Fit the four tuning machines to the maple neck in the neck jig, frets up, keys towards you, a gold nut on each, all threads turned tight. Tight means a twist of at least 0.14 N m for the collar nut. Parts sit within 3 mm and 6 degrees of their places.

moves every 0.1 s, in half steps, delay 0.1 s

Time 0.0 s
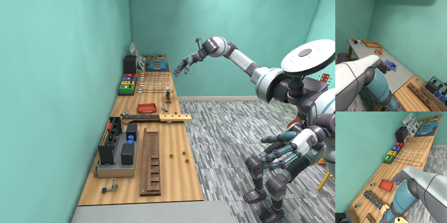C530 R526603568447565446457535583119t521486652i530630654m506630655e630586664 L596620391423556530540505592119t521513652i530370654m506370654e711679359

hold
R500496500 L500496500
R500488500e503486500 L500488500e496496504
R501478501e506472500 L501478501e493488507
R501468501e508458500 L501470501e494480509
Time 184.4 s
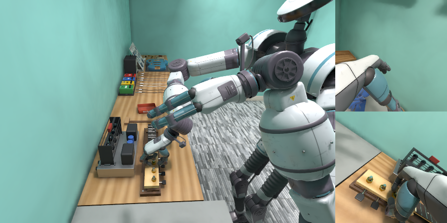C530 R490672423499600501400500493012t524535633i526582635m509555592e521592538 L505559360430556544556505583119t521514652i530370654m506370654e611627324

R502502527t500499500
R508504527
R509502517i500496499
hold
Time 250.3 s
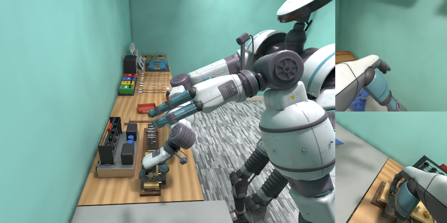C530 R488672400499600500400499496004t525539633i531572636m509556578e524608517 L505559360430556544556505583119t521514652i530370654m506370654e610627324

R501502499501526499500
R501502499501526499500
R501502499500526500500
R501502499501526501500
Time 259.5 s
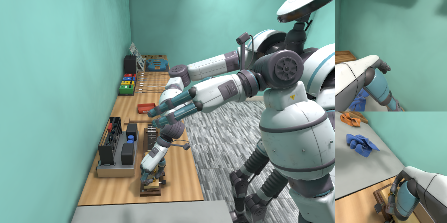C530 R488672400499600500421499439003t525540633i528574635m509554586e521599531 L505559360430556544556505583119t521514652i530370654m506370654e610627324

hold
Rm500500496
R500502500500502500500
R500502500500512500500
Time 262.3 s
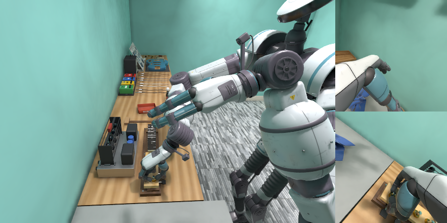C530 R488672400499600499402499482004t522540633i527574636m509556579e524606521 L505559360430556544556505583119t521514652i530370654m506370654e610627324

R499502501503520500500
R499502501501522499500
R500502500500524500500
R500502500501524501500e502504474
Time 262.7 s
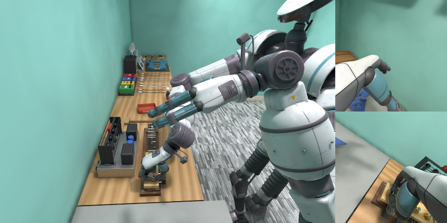C530 R488672400500600500400500495004t522540633i527574636m509556579e524608518 L505559360430556544556505583119t521514652i530370654m506370654e610627324

R499502501501520501500
hold
hold
hold
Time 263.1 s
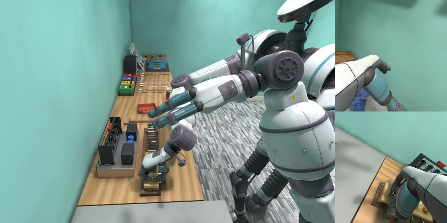C530 R489672400499600500400499505005t521540633i527574636m509556579e525609515 L505559360430556544556505583119t521514652i530370654m506370654e610627324

Rt506514494i502487493
R499502501501498499500t503506498i501495497
Rt500499500i500501500
R499502501500498500500
R500502500500496500500t500499500
R500500500500496500500t500499500i500502500
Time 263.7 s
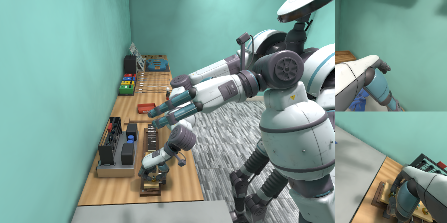C530 R488672400499600501400499503006t521539633i527574635m509556579e525609515 L505559360430556544556505583119t521514652i530370654m506370654e610627324

R500496500t500497500i499503500
R500492500t501493502i499508500m500499503
R500482500t502490502i499510500m500500507
R500472500t502490501i499510500m500500507
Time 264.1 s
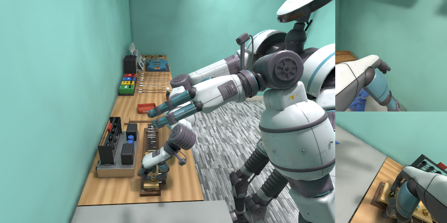C530 R488671400499600501400499501011t521535634i526578636m509556579e524608516 L505559360430556544556505583119t521514652i530370654m506370654e610627324

R499464499t502496499m500500507
R500458500m500499506e489478503
R501448504499500499500m500499506e489472509
R500438511494500500500e489474520
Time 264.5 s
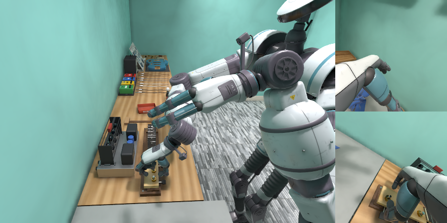C530 R488664400499600501400499501024t524527634i525588636m509555589e523605516 L505559360430556544556505583119t521514652i530370654m506370654e610627324

R501428531487504502500t500500499e494480550
R505430555480510500500e501490579
R506436572472512501500e512498603
R506452581469512501500m500500501e522510616
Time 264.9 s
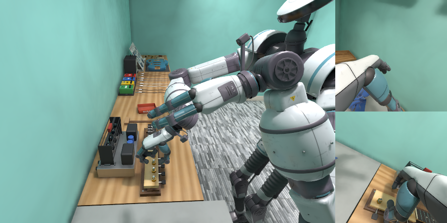C530 R489649406498600491400498505023t524528633i525588636m509554592e522601526 L505559360430556544556505583119t521514652i530370654m506370654e610627324

R509472583468514502500e532520620
R507482582468514505500e542522618
R507494582468514505500e552522616
R509502580468512505500e561522615
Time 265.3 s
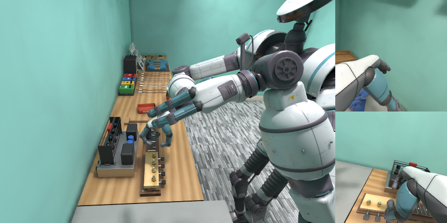C530 R490641423493595468401498515023t524528633i525588636m509554593e528604551 L505559360430556544556505583119t521514652i530370654m506370654e610627324

R510504582468512505500e567522612
R510504582468514505500e573516609
R509506580468514505500e577512605
R509504580468512508500e581506600
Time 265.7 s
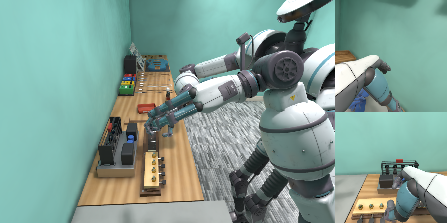C530 R492641439486584448403499525023t524528633i525588636m509554593e543608575 L505559360430556544556505583119t521514652i530370654m506370654e610628324

R511510578469512509500e584504595
R510506573469512509500e581498583
R507504562475510506500
R505506547482508505500
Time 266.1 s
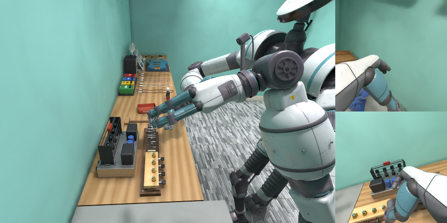C530 R494641455476569432406500534023t524528633i525588636m509554593e560608596 L505559360430556544556505583119t521514652i530370654m506370654e610627324

R502504524490504504500
hold
hold
hold
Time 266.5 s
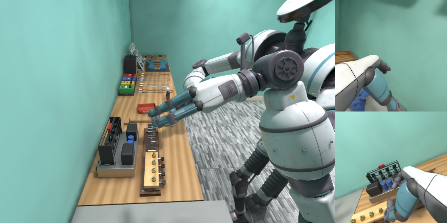C530 R494641462471562427407501537023t524528633i525588636m509554593e567608602 L505559360430556544556505583119t521514652i530370654m506370654e610627324

hold
hold
hold
hold
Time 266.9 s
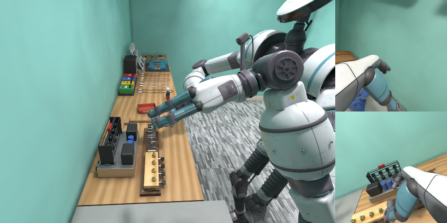C530 R494641462471562427407500537023t524528633i525588636m509554593e567608602 L505559360430556544556505583119t521514652i530370654m506370654e610627324

hold
hold
hold
hold
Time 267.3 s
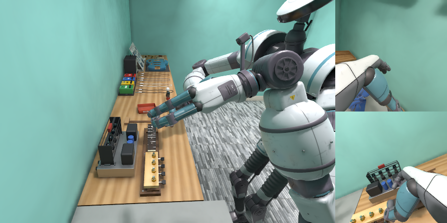C530 R494641462471562427407500537023t524528633i525588636m509554593e567608602 L505559360430556544556505583119t521514652i530370654m506370654e610627324

done
